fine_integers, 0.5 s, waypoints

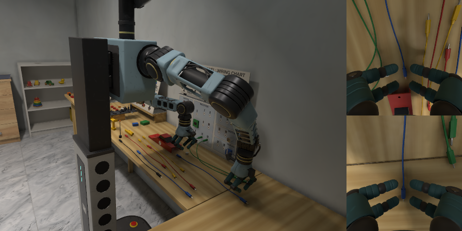R 329 -429 32, 0 4 -100, 100 -7 0, 18, tips 19 -18 109, 19 17 109, -19 17 109, -19 -17 109. L 323 -76 62, -1 -3 -100, -99 13 0, 19, tips 19 17 109, 19 -18 109, -19 -17 109, -19 17 109. Base. Camera -366 -887 593, 57 76 -31, 81 -59 5
32873,-42899,3222,-22837,-21202,-413,1812,1859,-1753,10878,1857,1679,10879,-1857,1726,10893,-1857,-1729,10906,32315,-7638,6171,20583,-23411,248,1864,1857,1716,10935,1857,-1768,10919,-1857,-1707,10903,-1857,1694,10926,0,0,0

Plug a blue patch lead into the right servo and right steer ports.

32912,-42954,3252,-22840,-21197,-405,1780,1858,-1758,10872,1857,1610,10888,-1857,1733,10879,-1857,-1670,10907,32523,-7911,3302,21933,-22109,434,1884,1857,1712,10940,1857,-1821,10927,-1857,-1698,10913,-1857,1729,10941,10,-4,-1
